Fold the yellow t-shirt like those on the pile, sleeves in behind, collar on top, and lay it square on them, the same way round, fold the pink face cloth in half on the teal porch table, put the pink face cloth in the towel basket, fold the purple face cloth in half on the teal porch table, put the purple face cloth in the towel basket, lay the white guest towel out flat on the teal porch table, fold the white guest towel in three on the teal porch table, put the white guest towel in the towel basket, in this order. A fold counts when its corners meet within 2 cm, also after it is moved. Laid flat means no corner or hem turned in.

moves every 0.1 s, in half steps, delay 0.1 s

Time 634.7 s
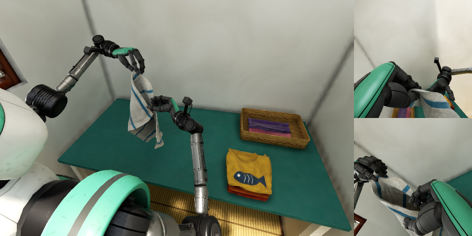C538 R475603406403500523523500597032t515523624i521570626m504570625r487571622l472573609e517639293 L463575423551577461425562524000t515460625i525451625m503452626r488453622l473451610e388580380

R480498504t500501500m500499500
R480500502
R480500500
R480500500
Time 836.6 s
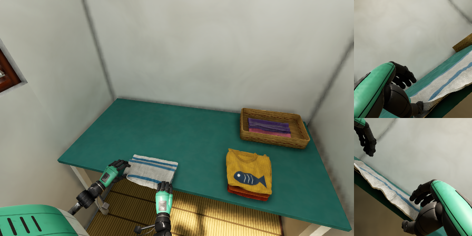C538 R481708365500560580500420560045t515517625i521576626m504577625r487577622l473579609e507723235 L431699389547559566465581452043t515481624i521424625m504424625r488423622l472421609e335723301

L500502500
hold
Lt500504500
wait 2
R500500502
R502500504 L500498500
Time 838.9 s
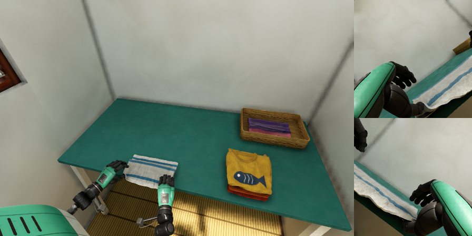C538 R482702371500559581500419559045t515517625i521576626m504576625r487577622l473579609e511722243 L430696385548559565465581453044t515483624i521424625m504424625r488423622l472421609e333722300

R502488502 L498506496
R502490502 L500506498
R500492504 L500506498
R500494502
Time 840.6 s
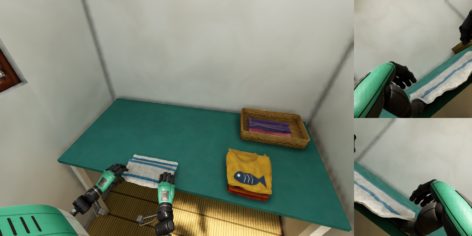C538 R483699372500559581500419559045t515517625i521576626m504576625r487577622l473579609e513721245 L429700383548559565465581453044t515483624i521424625m504424625r488423622l472421609e332723295

L502510502
L502510504
L501506506
L503502506
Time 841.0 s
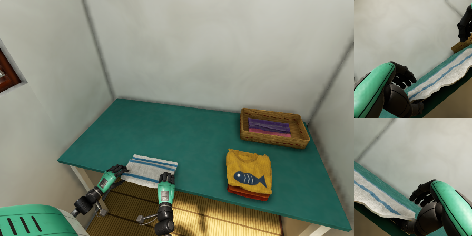C538 R483699372500559581500419559045t515517625i521576626m504576625r487577622l473579609e513721245 L429703384548559565465581453044t515483624i521424625m504424625r488423622l472421609e333724294

L503498506
L502500504
L500500502
hold
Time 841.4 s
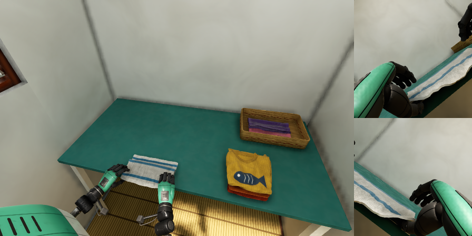C538 R483699372500559581500419559045t515517625i521576626m504576625r487577622l473579609e513721245 L429703385548559565465581453044t515483624i521424625m504424625r488423622l472421609e334724295

hold
L502498500
L502496500
L502494500
L502492500500498500500
L502490502
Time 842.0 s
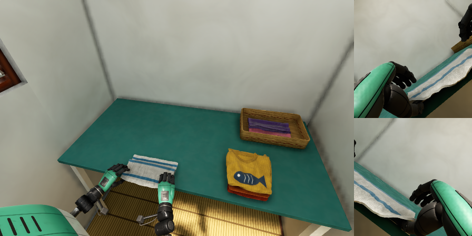C538 R483699372500559581500419559045t515517625i521576626m504576625r487577622l473579609e513721245 L430702385548559565466581453044t515483624i521424625m504424625r488423622l472421609e334724296

L502490502
L502490502
L504490504
L504490504
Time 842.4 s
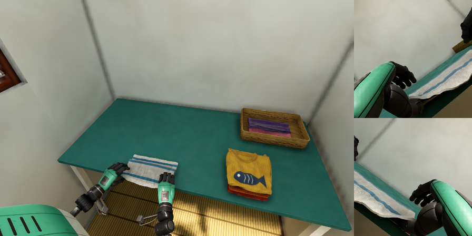C538 R483699372500559581500419559045t515517625i521576626m504576625r487577622l473579609e513721245 L430700386547559566466581452044t515483624i521424625m504424625r488423622l472421609e335724298

L502494504
L502496502
L502496502
hold
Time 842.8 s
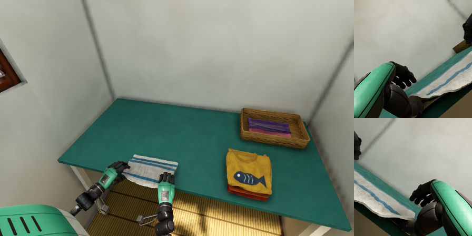C538 R483699372500559581500419559045t515517625i521576626m504576625r487577622l473579609e513721245 L431699387547559566466581452044t515483624i521424625m504424625r488423622l472421609e335724299

hold
hold
R498500498t500503500i500498500r500494500l500495500 L498500498t500498500m500501500r500505500l500505500
R498500496t500508498i500495499m500498499r500493500l500493500 L496502496500502502500t500493500i500503500m500502500r500506500l500506500
R498502496t500505500i500496500m500495500r500496500l500497500 L496504496t500496500i500505500m500504500r500504500l500504500
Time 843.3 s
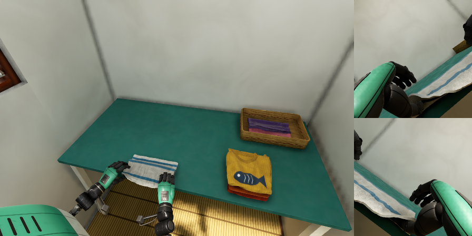C538 R483699372500559581500419559041t515520625i521574625m504576625r487573622l473575609e512721245 L431699386547559565465581452041t515481624i521424625m504424625r488427622l472425609e335723299

R498502496t500504500i500497500m500498500r500497500l500497500 Lt500496500i500502500m500502500r500503500l500503500
R498504496t500499500r500499500 L498504498t500499500i500501500m500502500
R500504498t500504500i500495500m500495500r500497500l500496500 L498504498t500496500i500504500m500505500r500504500l500504500
R500504498m500495500 L498504498
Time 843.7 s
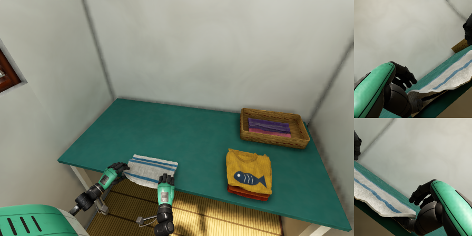C538 R483700371500559581500419559034t515523624i521570626m504573625r487570622l473572609e512721243 L430700386547559565465581453034t515477624i521428625m504428625r488430622l472428609e334723298

R500502496t500504500i500495500r500496500l500496500 L498504498t500496500i500504500m500505500r500504500l500504500
R500502496t500504500m499495500 L496504496t500496500i500504500m500504500r500503500
R500504496t500503499i500498499m500499500r500494500l500495500 L496504496i500501500m500501500r500504500l500504500
R500504496t500501500i500497500m500499500r500498500l500498500 Lt500492498i500504499m500502499r500504500l500504500
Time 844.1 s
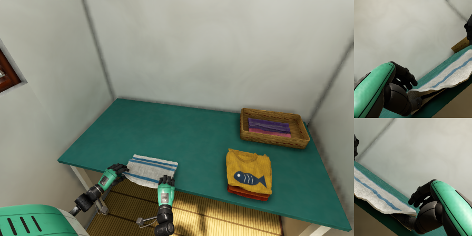C538 R483701371500559581500419559023t515528624i521565625m504567625r487565622l472567609e512721242 L430701385547559565465581453024t515472624i521433625m504434625r488435622l472433609e333723297

R498504496t500504500i500495500m500495500r500496500l500496500 L498504498t500497500i500504500m500505500r500504500l500504500
R498504498t500503500i500496500m500495500 L498504498t500497500r500503500
R500504498t500504500i500495500m500495500r500495500l500495500 L498504496i500503501r500504500l500504500
R500504496t499504500m500495500 Lt500497500i500504500m500504500
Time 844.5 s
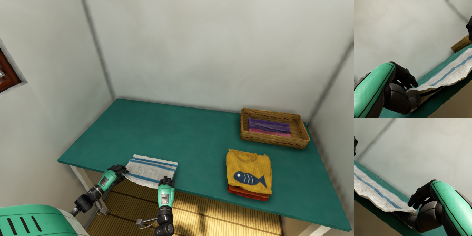C538 R483702370500559581500419559015t516531624i521560625m504562625r487561622l472563609e511722241 L429702385547559565465581453015t515468624i521437625m504438625r488439622l472437609e333723296

Ri500495500m500495500r500495500l500496500 L498502498t500497500i500505500m500505500r500504500l501504500
R498502496t500504500i500497500m500495500r500497500l500497500 L498504498t500497500i500506500m500505500r500503500
Rt500504500 L498504498t500497500l500502500
R500502498t501504499i500498499r500495500l500494500 Lt500499500i500501500m500501500r500504500l500504500
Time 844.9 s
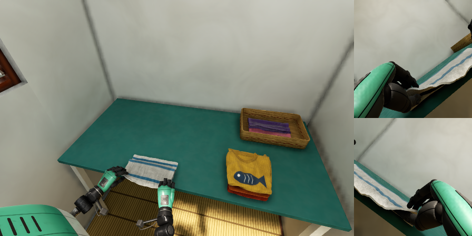C538 R483703369500559581500419559006t515536624i521556625m504556625r487556622l472558609e511722240 L429702384548559565465581453006t516465624i521443626m504444625r488443622l473441609e333723295

Rt501510497i500494498m500497499r500494500l500494500 Lt500493498i500504498m500502499r500506500l500506500
Rt501515495i500491497m500496498 Lt499500500i500501500m500501500r500501500l500501500
Rt501514495m500496498 Lt500495498i500504499m500502499r500503500l500503500
Rt501514495i499491497r500499500l500499500 Lt501490497i499507498m500503499
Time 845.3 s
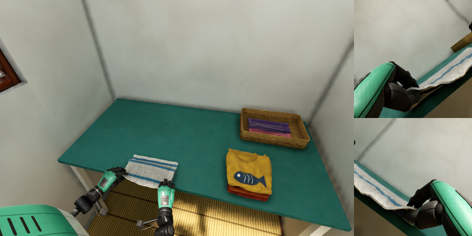C538 R483703369500559581500419559000t516539623i521555625m504555625r487551622l472553609e511722240 L429702384547559565465581453001t515462623i521446625m504445625r488448622l472446610e333723295

Rr500499500l500499500 Lt502485495i499509497m500504498r500503500l500503500
Rm500496499
Rt502515494m500496498r500499500 Lr500502500l500502500
Ri500490496l500499500 Lt501486495i500510497m501503499
hold
Li499510496m500504499
Ri499490497 Lr500501500l500501500
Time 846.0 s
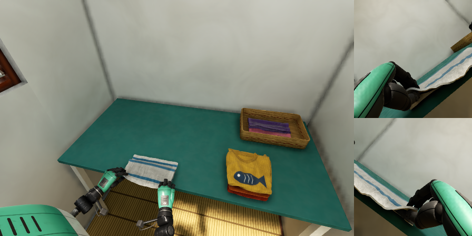C538 R483703369500559581500419559000t516539623i522554626m504555625r487549622l472551609e511722240 L429702384547559565465581453000t515460623i521446626m504447625r487451622l472450610e333723295

R500498500
R502494502498500500500 L500494502498500500500
R501490506496500500500m501495498r500499500 L501490506496498502500
R503484512494498499500 L505484511496498504500e501492532
R505480514492498499500 L505478514494498503500e502490540
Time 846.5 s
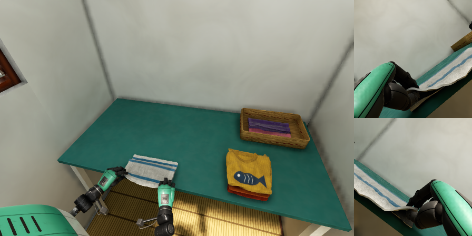C538 R483700371499561579499421561000t516539624i522554626m504555625r487549622l472551609e514720243 L429700386546562564464579450000t515460623i521446626m503447625r488452622l472450610e333723298

R508472519490498499500 L506472519491496505500e508488547
R508468521488496499500 L508470521491496505500e513486551
R510468523488496499500 L508468523491496505500
R510470523488496499500 L508470523489496507500
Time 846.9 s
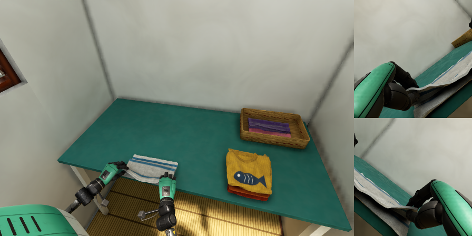C538 R485695375498567574498426567000t516539624i522554626m504554625r487548622l472551609e521714252 L431695390542567561463574445000t515460623i521446625m503447625r488452622l472450610e335720309

R510470525488498499500 L508468525491498507500
R510470527488500501500 L508468527491498505500
R510472527488500501500 L507472529491500505500
R510472527490500499500 L510472527491500505500
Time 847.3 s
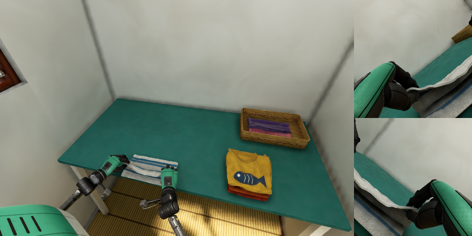C538 R487689381497573568497432573000t515539624i522554626m504554625r487548622l472551609e525708262 L432689396538573557460568439000t515460623i521446625m504447625r488452622l472450610e340716320

R510472527490500499500 L508470527489500507500
R510470525488500499500e510468543 L508468525489500507500
R508464521490500499500e510468539 L506466521491500505500
R507462515492500499500 L505462514494500503500
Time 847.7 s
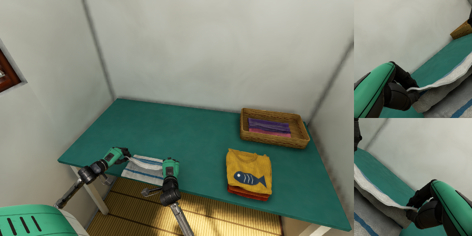C538 R489683386498578562497438578000t515539624i522554626m504554625r487548622l472551609e527701272 L434683401534579551457562434000t515460623i521446625m504447625r488452622l472450610e345710330

R503462510494500499500 L503460510496500504500
R501460506494500499500 L503460508496500504500
R502460504494500499500 L502460504496500502500
R502460504496500500500 L500460502496500502500
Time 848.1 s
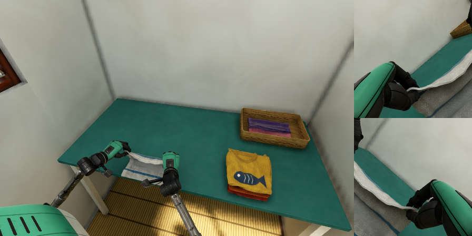C538 R489674388498581558496442581000t515539624i522554626m504554625r487548622l472551609e527696278 L435675403533581548455558432000t515460623i521446625m504447625r488452622l472450610e349705336

R500460500 L498460500
R498460496 L498460496
R497462492 L497460492
R497462488 L497462488
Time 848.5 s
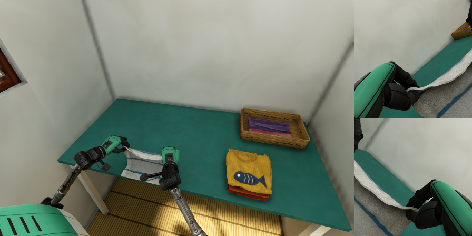C538 R489666387498582557496443582000t515539624i522554626m504554625r487548622l472551609e527693282 L434666402532582548455557432000t515460623i521446625m504447625r488452622l472450610e351701340

R495462488 L495464486
R495462488 L495462486
R497460490 L495460488
R499462494498500500500 L497462492
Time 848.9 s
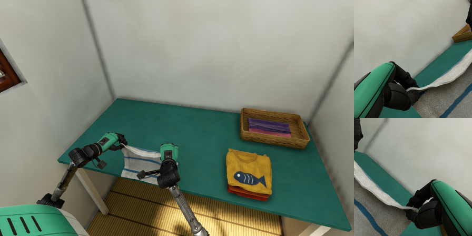C538 R488658385498582558496442582000t515539624i522554626m504554625r487548622l472551609e527689285 L433658399532582548455557432000t515460623i521446625m504447625r488452622l472450610e353697343

R500462498 L498460498
R500462504498500500500 L500460504498500502500
R501466508 L501466506
R503472510 L503474508
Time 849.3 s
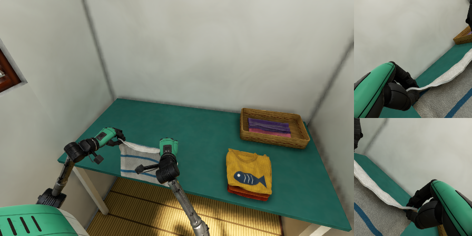C538 R488650385498583556496444583000t515539624i522554626m504554625r487548622l472551609e526684290 L433650400531583547454556431000t515460623i521446625m504447625r488452622l472450610e356691347

R503480510498500500500 L503482508
R503486508 L503486506
R502494504 L502494504
hold
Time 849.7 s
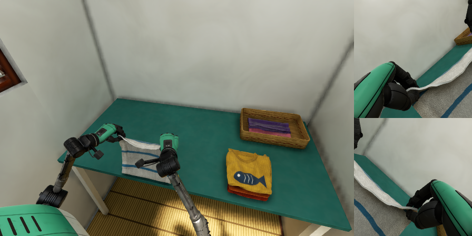C538 R489648387498583555496445583000t515539624i522554626m504554625r487548622l472551609e526682292 L434648401531583547454556431000t515460623i521446625m504447625r488452622l472450610e358689348

hold
hold
hold
hold
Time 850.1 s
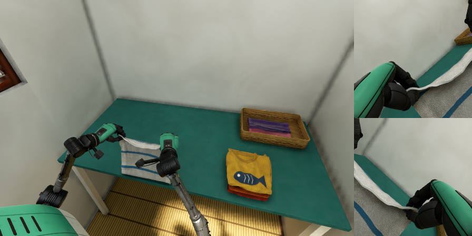C538 R489648387498583556496444583000t515539624i522554626m504554625r487548622l472551609e526682292 L434648401531583547455556431000t515460623i521446625m504447625r488452622l472450610e358689348

hold
hold
L500498500498500500500
hold
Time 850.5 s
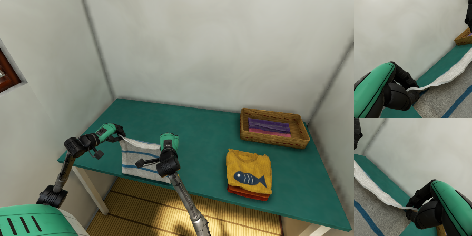C538 R489648387498583556496444583000t515539624i522554626m504554625r487548622l472551609e526682292 L434648401531583546455556431000t515460623i521446625m504447625r488452622l472450610e358689348

hold
hold
hold
hold
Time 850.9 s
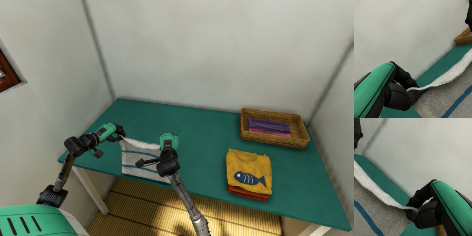C538 R489648387498583556496444583000t515539624i522554626m504554625r487548622l472551609e526682292 L434648401531583546455556431000t515460623i521446625m504447625r488452622l472450610e358689348

hold
hold
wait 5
R502502502 L500502502500500502500
R503504506498500500500 L502504504498498504500
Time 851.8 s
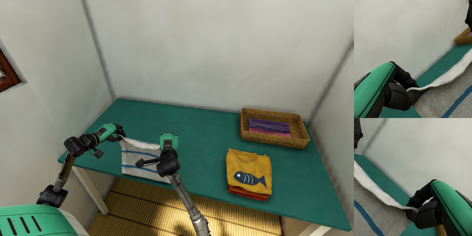C538 R489648387498583556496444583000t515539624i522554626m504554625r487548622l472551609e526682292 L434648401531583546454556431000t515460623i521446625m504447625r488452622l472450610e358689348

R505508512496500500500 L505508511496498504500
R507512517494500499500 L507512515496500504500
R508518519494500501500 L508518519496500504500
R508520523494500501500 L508520523494500503500
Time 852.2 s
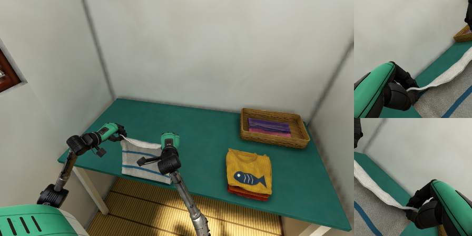C538 R490650390498585553496447585000t515539624i522554626m504554625r487548622l472551609e525682293 L435650404529585544453552429000t515460623i521446625m504447625r488452622l472450610e359688348

R506522523494500499500 L508522523494500503500
R506522523494500499500 L506522523496500504500
R506524523496500500500 L506522523
R506522523496500500500 L506522523498500502500
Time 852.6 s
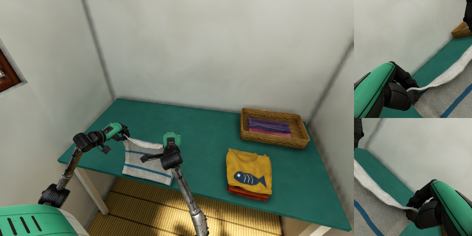C538 R491655395498587549496451587000t515539624i522554626m504554625r487548622l472551609e523682295 L436655409526588540452548427000t515460623i521446625m504447625r488452622l472450610e361688348

R506522523496500500500 L506524523496500502500
R506522523496500500500 L506524523496500504500
R508524523496500500500 L506524523496500504500
R508522523496500500500 L506522523
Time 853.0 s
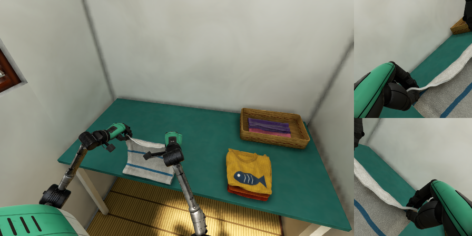C538 R493661400498589546496454589000t515539624i522554626m504554625r487548622l472551609e521682296 L438661414525589538451545425000t515460623i521446625m504447625r488452622l472450610e362689348

R506520523496500500500 L506522523498500502500
R506522523496500500500 L506522523496500502500
R506522525 L506522523
R506522525498500500500 L508522523498500502500
